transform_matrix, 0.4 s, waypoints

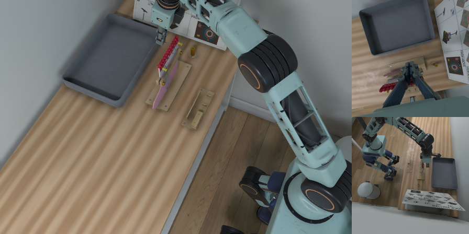R 635 -262 983, 20 0 -98, 2 -100 1, 1. Base. Camera 262 346 1825, 22 -39 -89, -90 -44 -3
matrix: 0.980 0.016 0.196 0.635 0.017 -1.000 -0.004 -0.262 0.196 0.007 -0.981 0.983; gripper: 0.001
base: 0.000 0.000 0.000

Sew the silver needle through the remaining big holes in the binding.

matrix: 0.981 0.016 0.194 0.623 0.017 -1.000 -0.003 -0.262 0.194 0.007 -0.981 0.983; gripper: 0.000
